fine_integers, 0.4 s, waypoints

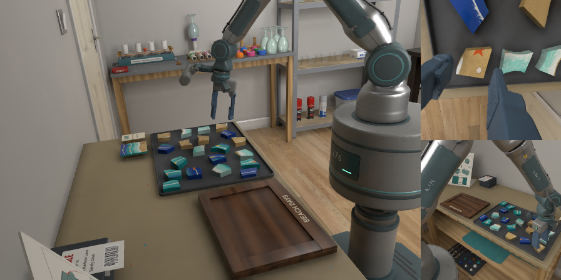R 487 -337 62, 18 -8 -98, 92 -33 20, 48. Base. Camera 856 877 515, -25 -88 -40, -95 30 -8
48674,-33691,6167,24249,17097,1598,4791,0,0,0

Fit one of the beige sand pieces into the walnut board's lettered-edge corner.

48769,-33705,2700,24129,17171,1653,4791,-2,2,-1
